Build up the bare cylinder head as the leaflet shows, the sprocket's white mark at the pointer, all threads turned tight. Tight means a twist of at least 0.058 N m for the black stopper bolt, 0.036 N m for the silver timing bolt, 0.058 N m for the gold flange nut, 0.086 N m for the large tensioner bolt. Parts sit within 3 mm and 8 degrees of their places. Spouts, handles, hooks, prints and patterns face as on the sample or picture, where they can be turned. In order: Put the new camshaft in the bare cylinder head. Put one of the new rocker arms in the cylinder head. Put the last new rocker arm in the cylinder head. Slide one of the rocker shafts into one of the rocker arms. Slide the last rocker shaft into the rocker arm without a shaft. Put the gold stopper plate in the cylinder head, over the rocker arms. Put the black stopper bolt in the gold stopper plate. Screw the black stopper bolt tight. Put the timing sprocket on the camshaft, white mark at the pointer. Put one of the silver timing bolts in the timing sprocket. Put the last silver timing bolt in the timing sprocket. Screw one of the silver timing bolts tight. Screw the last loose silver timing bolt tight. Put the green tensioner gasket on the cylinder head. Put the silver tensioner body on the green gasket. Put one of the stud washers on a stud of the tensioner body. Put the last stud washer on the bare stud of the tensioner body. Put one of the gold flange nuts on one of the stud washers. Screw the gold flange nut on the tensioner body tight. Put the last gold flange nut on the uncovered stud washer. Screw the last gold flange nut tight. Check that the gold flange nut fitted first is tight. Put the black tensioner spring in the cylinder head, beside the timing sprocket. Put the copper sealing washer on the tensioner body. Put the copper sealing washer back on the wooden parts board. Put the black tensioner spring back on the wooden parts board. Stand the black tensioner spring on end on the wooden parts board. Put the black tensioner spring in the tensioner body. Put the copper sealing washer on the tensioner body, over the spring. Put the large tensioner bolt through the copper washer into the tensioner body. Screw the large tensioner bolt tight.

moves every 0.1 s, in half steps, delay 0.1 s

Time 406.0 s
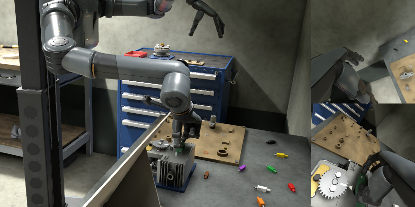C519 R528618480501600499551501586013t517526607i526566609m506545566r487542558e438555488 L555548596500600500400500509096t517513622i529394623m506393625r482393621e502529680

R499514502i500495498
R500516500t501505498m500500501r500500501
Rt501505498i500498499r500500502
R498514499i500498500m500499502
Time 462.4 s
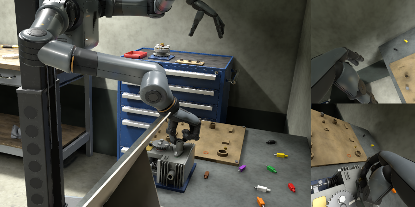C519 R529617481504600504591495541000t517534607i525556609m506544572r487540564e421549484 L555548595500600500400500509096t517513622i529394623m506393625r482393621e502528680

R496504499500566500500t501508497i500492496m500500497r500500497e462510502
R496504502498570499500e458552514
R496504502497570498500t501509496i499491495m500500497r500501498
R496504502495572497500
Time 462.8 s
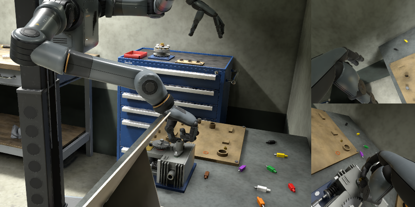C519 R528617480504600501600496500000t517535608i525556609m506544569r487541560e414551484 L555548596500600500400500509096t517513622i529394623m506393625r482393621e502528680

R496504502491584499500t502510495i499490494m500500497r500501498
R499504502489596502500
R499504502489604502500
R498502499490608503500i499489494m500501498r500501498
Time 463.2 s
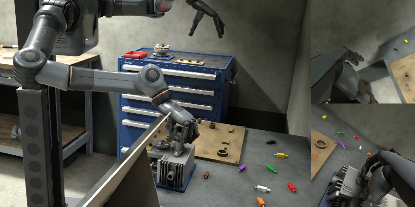C519 R527617480502600493582494443000t517535607i525556609m506544566r487542558e415568491 L555548596500600500400500509096t517513622i529394623m506393625r482393621e502528680

R498502499493608503500
R500502500496604502500t501509496i499491495
R500502500497572500500t501504498i500497498m500500501r500500501e574520538
R500500500t501500500i500501500m500499501r500499501
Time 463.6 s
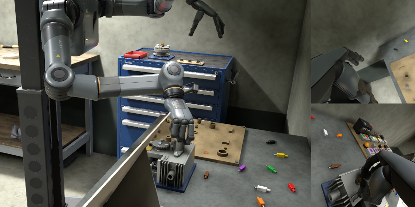C519 R526617481493599490519492402000t517534607i525555609m506545564r486543556e434580503 L555548596500600500400500509096t517513622i529394623m506393625r482393621e502528680

Rt501499500i500502500
R500498497500496500500t501498500i500503500
R501498498500464500500t500497500i500503500
R502498497500424500500i500503500
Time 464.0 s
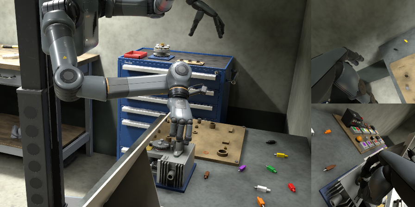C519 R526617481492599490508491401001t517533607i525557609m506544565r487542557e438580504 L555548595500600500400500509096t517513622i529394623m506393625r482393621e502529680

R500500497502402497500
R498498499506394495500i500502500m500500503r500499503e400442447
R500498500511394495500
R502498501512394496500t500501500m500500505r500499505
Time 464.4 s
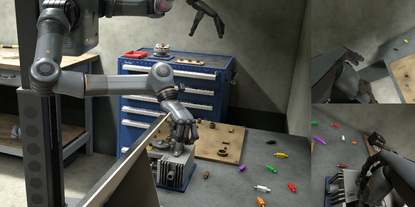C519 R527617480499599489566492425005t517531607i525560609m506544566r487541558e420573494 L555548595500600500400500509096t517513622i529394623m506393625r482393621e502528680

R504498501512406496500t501501500m500500506r500500505
R504498501508420499500m500500505r500500505
R504498498507424500500t501502500i500497499m500500504r500500504
R502498497504428501500t500505500i499494499
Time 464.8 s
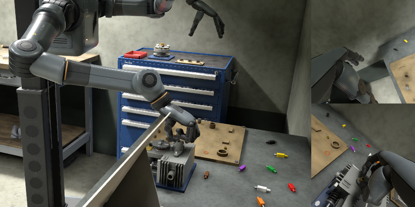C519 R528617480504600499599496485004t517531607i525561609m506544572r487541565e413556486 L555548595500600500400500509096t517513622i529394623m506393625r482393621e502528680

R504496498503428500500
R503498502501434498500i500501500m500500501
R502500504501460498500t500500499i500498499
Rt501502498i500496498m500500498r500500498
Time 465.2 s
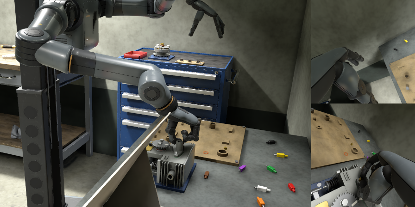C519 R528617481504600503593496536000t517535608i525557609m506544575r487540567e420550484 L555548596500600500400500509096t517513622i529394623m506393625r482393621e502528680

R500500500m500500497r500500497
Rt501503499m500500497r500500497
R500500500500502500500t501504499i500496498m500500497r500500497
R500500500500510500500i500495498m500500497r500500497
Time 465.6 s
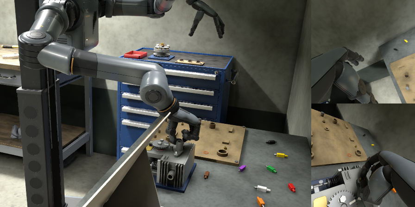C519 R528617481504600503591495541000t517534607i525556609m506544572r487541564e421551484 L555548596500600500400500509096t517513622i529394623m506393625r482393621e502528680

R498502499500536500500t501505498m500500497
R497502498502560501500t501506497i499494497m500500497r500501498e464498499
R496502499500570500500t501507497r500501498e461524507
R497504500497574498500t502508497i500493496m500500498r500501498
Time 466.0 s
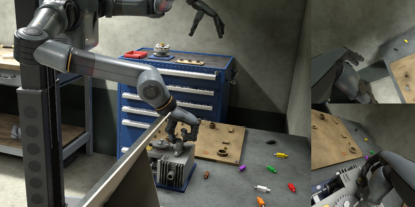C519 R528617481504600503598496519000t517534607i525556609m506544568r487541561e417549484 L555548596500600500400500509096t517513622i529394623m506393625r482393621e502528680

R497504500494574498500i499492496m500501498
R497504500493582500500t502509497r500501498
R497504500490596500500
R497504500487604501500t503510496i499491495m500500498
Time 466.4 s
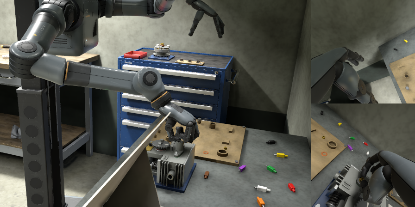C519 R528617480504600496593495464000t516535607i525556609m506545566r487542559e413561488 L555548595500600500400500509096t517513622i529394623m506393625r482393621e502528680

R497504500488606504500
R500504500492604504500
R500504500498606503500
R500502500499584502500t502505498i500496498e585526546
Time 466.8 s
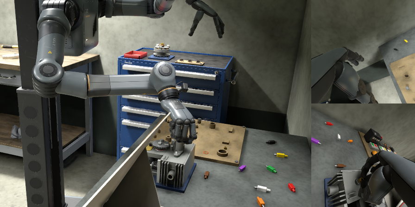C519 R527617480496599489543491410000t516535608i525555608m506545564r486543558e427577498 L555548596500600500400500509096t517513622i529394623m506393625r482393621e502528680

R500502500499542502500t500501500i500501500
R501500498t500499500
R500500497500500500500t500498500i500502500
R501500498500476500500t500497500i500503500
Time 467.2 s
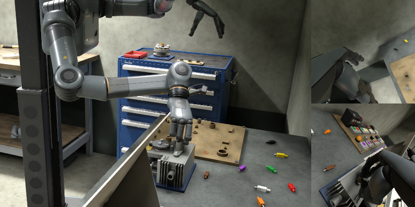C519 R526617481492599490507491401000t515535608i525555608m506545564r486543558e438580504 L555548596500600500400500509096t517513622i529394623m506393625r482393621e502529680

R501500498499434502500t501497500i501504500
R500500497501404498500
R498500499505396496500i500501500e399446446
R500498500509394494500
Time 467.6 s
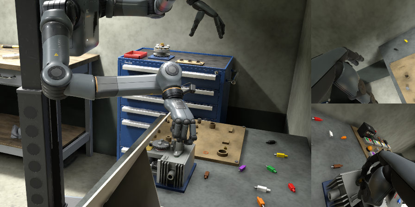C519 R527617480496599488546491412004t516531608i525559608m506545564r486543558e427577498 L556549596500600500400500509096t517513622i529394623m506393625r482393621e502529680

R502498501512394496500t500501500i500501500m500499504r500499503
R503500502513400499500t501501500m500500506r500499505
R504498501510414500500m500500506r500499505
R504496498508424499500m500500506r500499505
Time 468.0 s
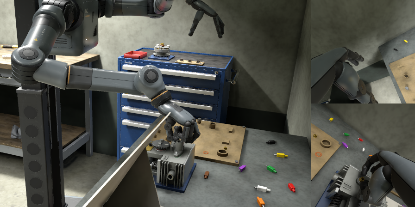C519 R527618480503600496594495467004t516531608i525560608m506544568r487542560e413561488 L555548595500600500400500509096t517513622i529394623m506393625r482393621e502528680

R502496497507446497500i500500501m500500505r500499504
hold
hold
R500498500500500500500r500500501
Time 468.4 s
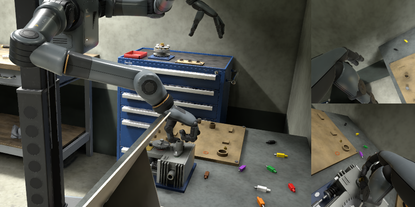C519 R528617480505600502600495505004t517532608i525560609m506544574r487540566e415550484 L555548595500600500400500509096t517513622i529394623m506393625r482393621e502528680

hold
Rt501501500i500499500
R500502500500482500500t501505500i500495500
R501502498499454502500i499495500
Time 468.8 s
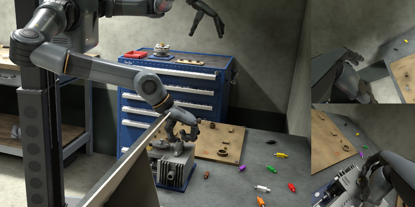C519 R528617481505600502600495507003t517532608i525560609m506544574r487540567e415550484 L555548596500600500400500509096t517513622i529394623m506393625r482393621e502528680

R503500500499436502500t500504500i500494500
R503502502500450500500t500500499i500497498
Rt501502498i500496497m500500498r500500498
Rt501506497i500495497m500500497r500500497
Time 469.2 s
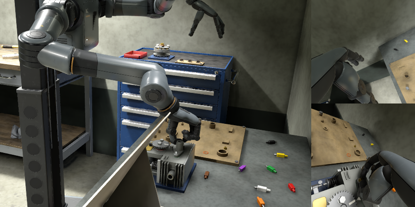C519 R529617481504600503591495541000t517534608i525556609m506544574r487540567e421551484 L555548596500600500400500509096t517513622i529394623m506393625r482393621e502528680

R497502500502502501500m500500497r500500497
R496502499500524500500i500494497m500500497r500500497
R496504499500552500500t501507497m500500497r500500497e466486496
R496504499500570500500t501508497i499493496m500500497r500500497e462508502
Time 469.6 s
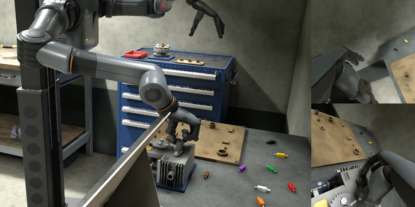C519 R528617480504600503595496530000t517535607i525556609m506544570r487540563e420550484 L555548596500600500400500509096t517513622i529394623m506393625r482393621e502528680

R496504502498574499500
R496504502495574497500t501509496i499491495m500500497r500501498
R498504503492578497500
R498502503488588499500
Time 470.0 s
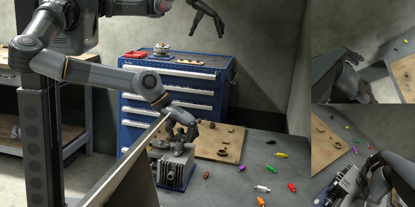C519 R528617480505600498597495477000t517535607i525556609m506544567r487541560e413555486 L555548595500600500400500509096t517513622i529394623m506393625r482393621e502528680

R499502502486600502500t502510495i499490494m500500498r500501498
R499502502486606502500
R500502500488608504500
R500502500495606504500
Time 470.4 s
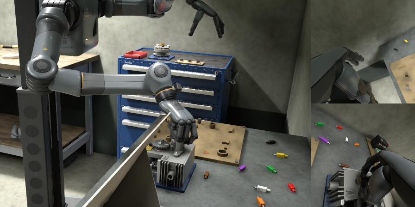C519 R527617480497599487557491419000t516535607i525556609m506544565r487542558e421573494 L555548596500600500400500509096t517513622i529394623m506393625r482393621e502528680

R500502500499596502500t502507497i499493496r500500499
R500500500499558502500t501502499i500498499r500500499e561514531
R501498498t501500500i500501500r500500501
Rt501499500i500502500r500500501
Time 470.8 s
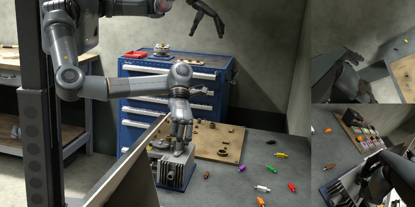C519 R526617481489599490508491401000t515535607i525555609m506544564r487542557e438580504 L555549596500600500400500509096t517513622i529394623m506393625r482393621e502528680

R501498498498490499500t501498500i500503500
R501498498498452499500t501498500i500504501
R501500498501416498500t501498499i500503500
R498500499505398496500t501498500e396452443
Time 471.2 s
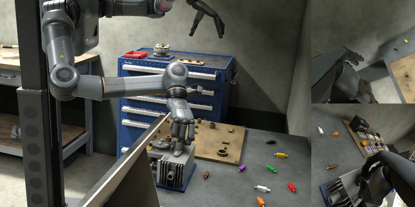C519 R527617480492599487530490405003t516532607i525559609m506544564r487542558e435579502 L556549596500600500400500509096t517513622i529394623m506393625r482393621e502528680

R498498499509392494500
R500498500513392495500
R503498502515396496500t500501500i500501500m500499505r500499504
R506498502514408498500m500500506r500498506
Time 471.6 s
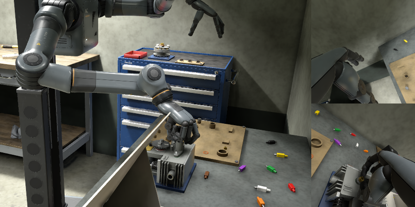C519 R527618480503600493588494453005t516531607i525560609m506544565r487542558e415568491 L555548595500600500400500509096t517513622i529394623m506393625r482393621e502528680

R506498499510422500500t501501500m500500506r500498506
R502496497507428500500t501504500i500496500m500500506r500499505
R502496497506428499500t501505500i500495500m500500505
R503498500503428500500i499495500
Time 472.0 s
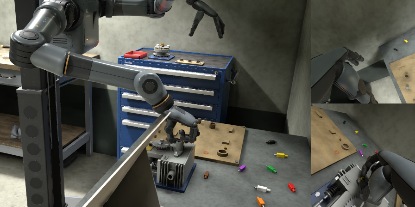C519 R528618480504600501600496509001t517534607i525559609m506544573r487540565e415551484 L555548595500600500400500509096t517513622i529394623m506393625r482393621e502528680

R503500502501440498500t500500501i500500499
R502500504501466498500t500501499i500497498m500500499
Rt501506497i500494496m500500497r500500498
R500500500500500500500t501509495i499491495r500500497
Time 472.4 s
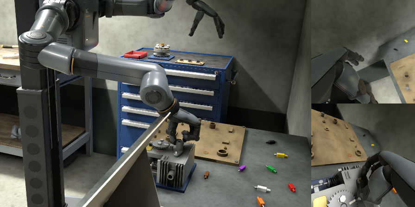C519 R528618481504600504590495542000t517534608i525557608m506544574r487540566e421551484 L555548595500600500400500509096t517513622i529394623m506393625r482393621e502528680

R500500500500504500500m500500497r500500497
Rt501510495m500500497r500500497
R498500499500514500500m500500497r500500497
R498502496499540502500i499491496m500500497r500500497
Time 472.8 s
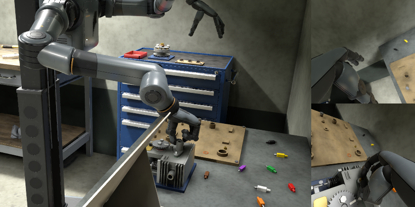C519 R528618481504600504592495540000t517535607i525556608m506544570r487540562e421551484 L555548596500600500400500509096t517513622i529394623m506393625r482393621e502528680

R497502498499564502500t502510496m500500497r500500497e464496499
R496502499498572499500e461526507
R497502500497574498500t503509495m500500497r500501498
R497502500494576498500
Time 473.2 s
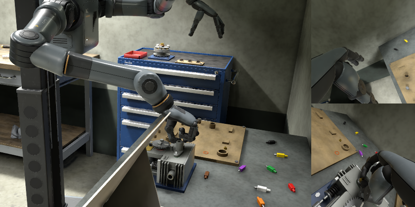C519 R528617480504600501600496496000t515536607i525556609m506544567r487540559e415551484 L555549596500600500400500509096t517513622i529394623m506393625r482393621e502528680

R497504500490584497500
R497504500486596500500t504509495m500501498r500501499
R499504502485602504500
R500504500488606506500
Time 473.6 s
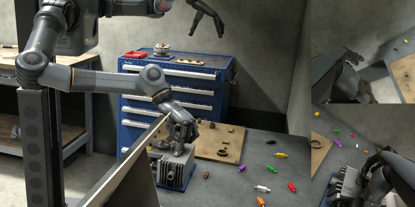C519 R527617480502599490577492437000t516536607i525556609m506545564r487542557e415567491 L555548596500600500400500509096t517513622i529394623m506393625r482393621e502529680

R500502500494608505500r500501499
R500502500498604503500t503509496i499493496
R500502500499574502500t502504498i500497498
R500500500499532502500t500501500i500501500r500499501e535502517
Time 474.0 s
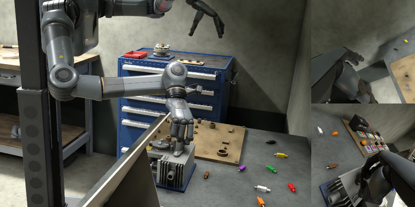C519 R526617481491599489514491401000t516534607i525555608m506545563r486543556e435580502 L555548596500600500400500509096t517513622i529394623m506393625r482393621e502529680

Rt500499500i500502500
R501498498499498502500t500498500i500503500
R501500498500468500500t500497499i500503500
R501500498500426500500i500503500
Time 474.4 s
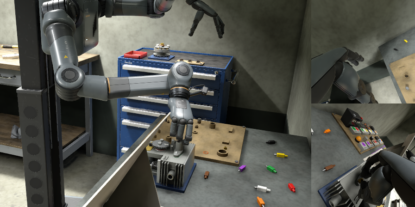C519 R527617480490599489510490401002t515533607i525557608m506545563r487542557e439580504 L555548595500600500400500509096t517513622i529394623m506393625r482393621e502528680

R498500499503402500500
R497500500508396496500t501499500e397444445
R500498500512394494500t501500501i500501500m500499503r500499502
R502498501515392496500t501501501m500500506r500499505
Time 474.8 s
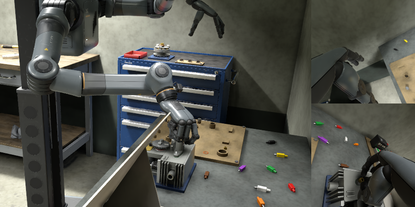C519 R527617480500599489572492431005t516531607i525559608m506545564r487542558e421573494 L555548595500600500400500509096t517513622i529394623m506393625r482393621e502528680

R503498502514404498500t501501501i500501501m500500506r500499506
R504498501511418498500m500500506r500500506
R503498500510428500500m500500505r500500504
R502496497506450499500m500499504
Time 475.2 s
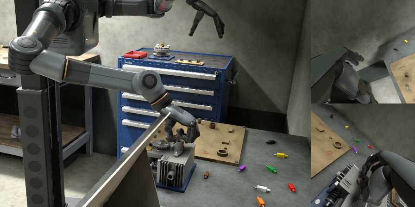C519 R528618480504600499599496489004t517532608i525560609m506544571r487540565e413556486 L555548595500600500400500509096t517513622i529394623m506393625r482393621e502528680

Rr500500501
Rr500500501
Rm500500501
R500498500500498500500t500501500i500499500
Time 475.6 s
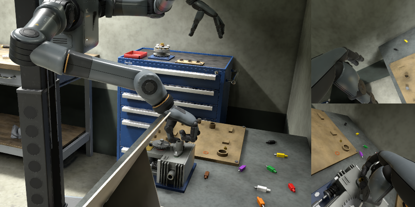C519 R528617480505600502600495505004t517532608i525560609m506543574r487540566e415549484 L555548596500600500400500509096t517513622i529394623m506393625r482393621e502528680

R500500500500478500500t500505500i499495500
R501502498500450500500
R503502500500436500500t500504500i499494500
R500502503502454501500t501500500i500499499
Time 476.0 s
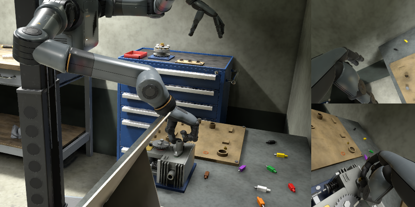C519 R528617480504600503596495528000t517535608i525557610m506544575r487540567e417549484 L555548596500600500400500509096t517513622i529394623m506393625r482393621e502528680

R500504503502480501500t501502498i500497497m500500499r500500499
R499504502t502506496i500494495m500500497r500500497
R499502502500504500500t501510495i499491495
R498502499500526500500t501509496i499492496m500500497r500500497
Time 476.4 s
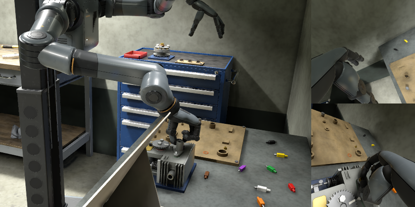C519 R529618481504600504591495542000t517535607i525556609m506544573r487540565e421551484 L555548595500600500400500509096t517513622i529394623m506393625r482393621e502528680

R496502499500552500500i499491495m500500497r500500497e467482494
R496502499500568500500m500500497r500500497e460504501
R496502502498572499500m500500497r500500497
R496502502494572498500m500500497r500500497
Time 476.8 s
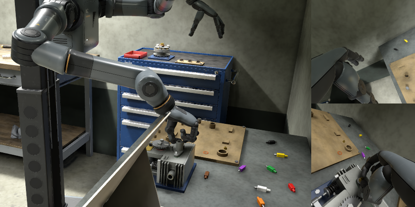C519 R528618480504600502600496505000t516535607i525556609m506544569r487540561e416550484 L555548596500600500400500509096t517513622i529394623m506393625r482393621e502529680

R498502503491574499500
R498502503487588498500m500500497r500501498
R498502503483600500500
R499502502483606503500
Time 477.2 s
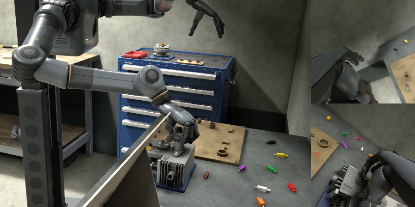C519 R527617480503600491585493448000t516536607i525556609m506544566r487541558e414563489 L555548595500600500400500509096t517513622i529394623m506393625r482393621e502528680

R500502500487606505500m500501498r500501499
R500502500492606504500
R500500500496600502500t502507497i499494497
R500500500499562502500t501503499i500498499m500499501
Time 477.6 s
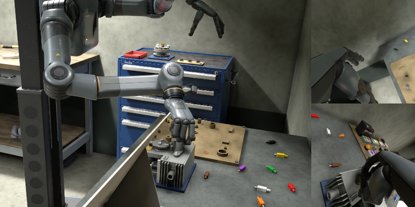C519 R526617480490599487526490404000t516535607i525555609m506545564r487542557e431578500 L555548596500600500400500509096t517513622i529394623m506393625r482393621e502528680

Rt501500500i500501500r500499501
R501498498t501499500i500502500
R501496498498492499500t501498500i500503500
R501498498498456499500t500497500i500503500e454484468
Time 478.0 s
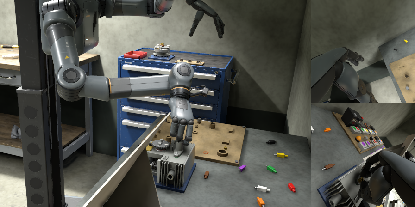C519 R526617481487599489509490401000t516534607i525556609m506544565r487541558e440580505 L555548595500600500400500509096t517513622i529394623m506393625r482393621e502528680

R501500498501418498500t500498500
R498500499505400496500t500498500
R498498499510394493500i500501500e396440446
R500498500515392493500
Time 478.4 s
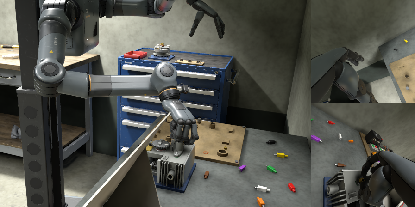C519 R527617480497599486562491422003t516531607i525559609m506544565r487541558e425575496 L555548595500600500400500509096t517513622i529394623m506393625r482393621e502529680

R502498501518394495500t501501500i500502500m500500505r500499504
R504498501516410499500m500500506r500499505
R506496499511424498500t501501500m500500506r500499506
R504498498510432500500t501503500i500498500m500500506r500500506
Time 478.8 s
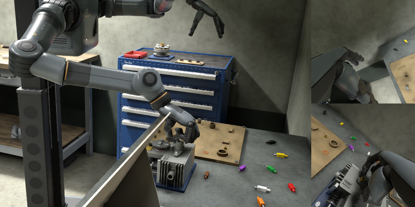C519 R528618480504600498598495481004t516532607i525561609m506543570r487540562e412558487 L555548595500600500400500509096t517513622i529394623m506393625r482393621e502528680

R502498497506432499500t501505500i500496500r500500504
R502496497503430500500i500496500
R503496500501434498500t500499500i499495500
R503498502501458498500t501501499i500497498r500500499
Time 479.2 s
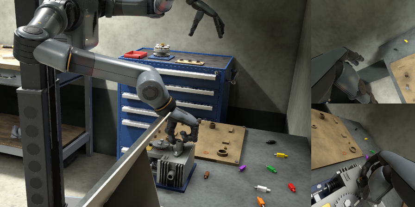C519 R528618480504600503595496531000t517535608i525558609m506543575r487540567e418548483 L555548596500600500400500509096t517513622i529394623m506393625r482393621e502528680

Rm500500498r500500497
Rt500503498m500500497
R499500502t500505498i500497499m500500497r500500497
R499500502500502500500m500500497r500501498
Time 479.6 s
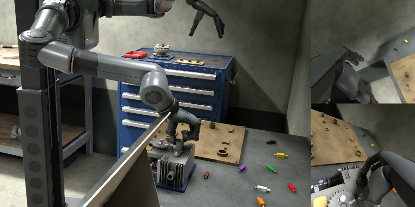C519 R528618481504600504591495542000t517535607i525557608m506543572r487540564e421550484 L555548596500600500400500509096t517513622i529394623m506393625r482393621e502528680

R500502500500508500500t501505498i500495498m500500497r500501498
R498502499499532502500t501506498m500500497r500501498
R498502499499556502500r500501498e468490497
R497502500500568500500t501507498i499494497m500501498r500501498e463514503
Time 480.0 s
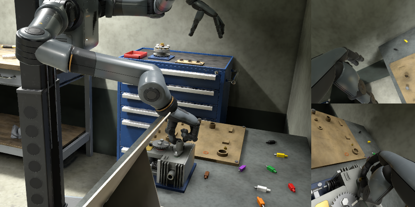C519 R528617481504600503596496527000t517535607i525557609m506544569r487541561e419548484 L555548596500600500400500509096t517513622i529394623m506393625r482393621e502528680

R497504500497570498500
R499504502494572498500t502508497i499492496m500501498r500500498
R499504502491576499500
R499504502487588498500t502509496i499491495m500500498r500500498
